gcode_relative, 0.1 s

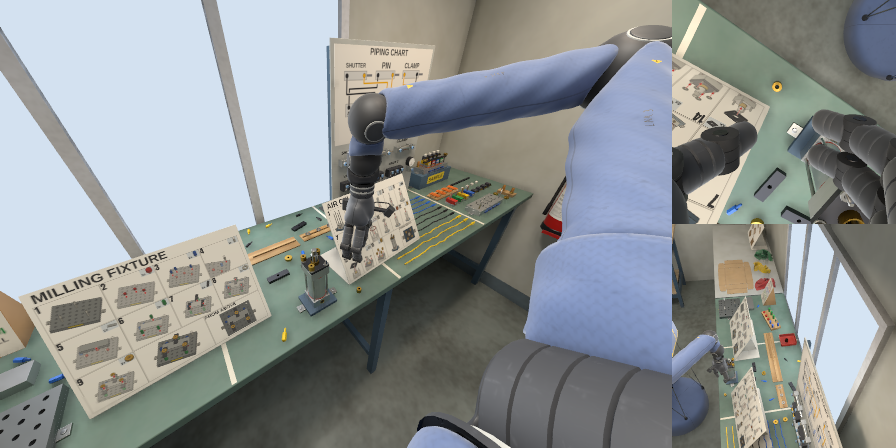R 547 -343 201, 0 0 -100, -60 80 0, 42, tips 0 -33 177, 15 31 178, -15 31 178. Base. Camera 131 -49 633, 73 -39 -56, -47 -88 0

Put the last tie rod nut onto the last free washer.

G91 G1 X-1.1 Y-3.1 Z-21.6 A0.0 B0.0 C0.0 S41.9
